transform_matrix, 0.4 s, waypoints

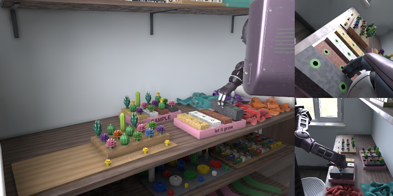R 136 -555 871, 6 -5 -100, 73 68 1, 43, tips 13 11 104, 19 66 105, 5 66 106, -8 36 47, -18 35 43. Base. Camera 198 674 1227, 26 -93 -26, -96 -27 -2
matrix: -0.679 0.732 0.061 0.136 0.730 0.682 -0.050 -0.555 -0.078 0.011 -0.997 0.871; gripper: 0.043; thumb: 0.013 0.011 0.104; index: 0.019 0.066 0.105; middle: 0.005 0.066 0.106; ring: -0.008 0.036 0.047; little: -0.018 0.035 0.043
base: 0.000 0.000 0.000

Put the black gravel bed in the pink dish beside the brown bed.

matrix: -0.679 0.731 0.063 0.136 0.730 0.682 -0.044 -0.554 -0.075 0.017 -0.997 0.861; gripper: 0.027; thumb: 0.014 0.035 0.100; index: 0.018 0.054 0.103; middle: 0.005 0.054 0.102; ring: -0.009 0.036 0.047
